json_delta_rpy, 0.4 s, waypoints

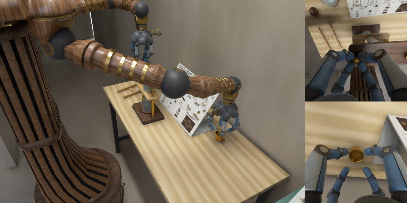R 806 -410 810, 0 1 -100, 59 81 1, 68, tips 0 -44 179, 44 0 179, 0 43 179, -43 0 179. L 524 60 1076, 0 0 -100, 66 -75 0, 20, tips 0 20 177, 21 0 178, 1 -20 177, -19 1 177. Base. Camera 91 -1104 1642, 32 75 -58, 92 -39 0

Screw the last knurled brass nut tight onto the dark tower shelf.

{"right": {"position": {"x": 0.2, "y": -0.2, "z": 0.0}, "thumb": {"thumb_x": 0.0, "thumb_y": -0.2, "thumb_z": 0.2}, "index": {"index_x": 0.1, "index_y": 0.0, "index_z": 0.0}, "middle": {"middle_x": 0.0, "middle_y": 0.0, "middle_z": 0.1}, "ring": {"ring_x": -0.1, "ring_y": 0.0, "ring_z": -0.1}}, "left": {"position": {"x": 0.3, "y": -0.4, "z": 0.2}, "rotation": {"roll": -0.5, "pitch": 0.2, "yaw": -23.3}, "grip": 0.03, "thumb": {"thumb_x": 0.0, "thumb_y": -6.6, "thumb_z": -3.6}, "index": {"index_x": -14.0, "index_y": 2.9, "index_z": -7.0}, "middle": {"middle_x": 0.9, "middle_y": 9.2, "middle_z": -5.1}, "ring": {"ring_x": 12.4, "ring_y": -2.2, "ring_z": -6.7}}}
